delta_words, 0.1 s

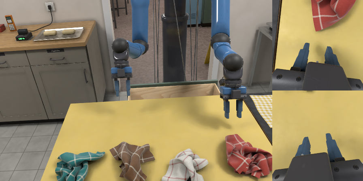R -106 626 957, -1 87 -50, -100 0 1, 40. L 364 679 819, 0 92 -40, -100 0 1, 40. Base. Camera 1547, -4 54 84, 100 7 0

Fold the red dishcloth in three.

R right 0 L right 4 down 8 near 24 tipaway 0 B500500500
